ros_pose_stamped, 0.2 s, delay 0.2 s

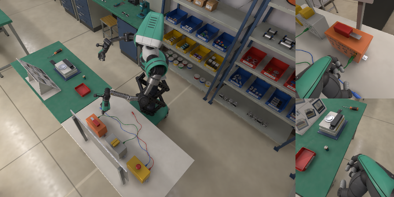R 462 -236 225, 15 55 -82, 48 -77 -42, 15, tips 17 26 106, 17 68 108, 7 43 74, -10 40 66, -21 39 59. L 557 260 89, 35 -34 -87, -3 -94 35, 15, tips 17 -26 106, 17 -68 108, 6 -43 74, -10 -40 65, -21 -39 59. Base. Camera 467 1247 1566, -20 -55 -81, -96 28 5
right_pose: {position: {x: 0.4623, y: -0.2357, z: 0.2248}, orientation: {x: -0.929, y: -0.220, z: -0.142, w: 0.262}}
right_gripper: {position: 0.0146}
right_thumb: {thumb_x: 0.0173, thumb_y: 0.0260, thumb_z: 0.1063}
right_index: {index_x: 0.0172, index_y: 0.0680, index_z: 0.1075}
right_middle: {middle_x: 0.0066, middle_y: 0.0431, middle_z: 0.0743}
right_ring: {ring_x: -0.0098, ring_y: 0.0401, ring_z: 0.0660}
right_little: {little_x: -0.0215, little_y: 0.0389, little_z: 0.0594}
left_pose: {position: {x: 0.5567, y: 0.2605, z: 0.0886}, orientation: {x: 0.968, y: 0.017, z: 0.178, w: 0.176}}
left_gripper: {position: 0.0148}
left_thumb: {thumb_x: 0.0171, thumb_y: -0.0259, thumb_z: 0.1061}
left_index: {index_x: 0.0173, index_y: -0.0682, index_z: 0.1076}
left_middle: {middle_x: 0.0063, middle_y: -0.0433, middle_z: 0.0738}
left_ring: {ring_x: -0.0098, ring_y: -0.0403, ring_z: 0.0653}
left_little: {little_x: -0.0215, little_y: -0.0391, little_z: 0.0586}
base: {forward: 0.0000, left: 0.0000, turn_left: 0.000}

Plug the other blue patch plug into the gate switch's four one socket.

right_pose: {position: {x: 0.4620, y: -0.2355, z: 0.2251}, orientation: {x: -0.929, y: -0.220, z: -0.142, w: 0.262}}
right_gripper: {position: 0.0148}
right_thumb: {thumb_x: 0.0172, thumb_y: 0.0260, thumb_z: 0.1063}
right_index: {index_x: 0.0175, index_y: 0.0687, index_z: 0.1078}
right_middle: {middle_x: 0.0066, middle_y: 0.0431, middle_z: 0.0745}
right_ring: {ring_x: -0.0099, ring_y: 0.0400, ring_z: 0.0660}
right_little: {little_x: -0.0213, little_y: 0.0390, little_z: 0.0595}
left_pose: {position: {x: 0.5570, y: 0.2296, z: 0.0780}, orientation: {x: 0.956, y: -0.207, z: 0.174, w: 0.116}}
left_gripper: {position: 0.0150}
left_thumb: {thumb_x: 0.0171, thumb_y: -0.0258, thumb_z: 0.1059}
left_index: {index_x: 0.0168, index_y: -0.0684, index_z: 0.1073}
left_middle: {middle_x: 0.0063, middle_y: -0.0434, middle_z: 0.0740}
left_ring: {ring_x: -0.0098, ring_y: -0.0405, ring_z: 0.0659}
left_little: {little_x: -0.0214, little_y: -0.0391, little_z: 0.0593}
base: {forward: -0.0001, left: 0.0000, turn_left: 0.000}
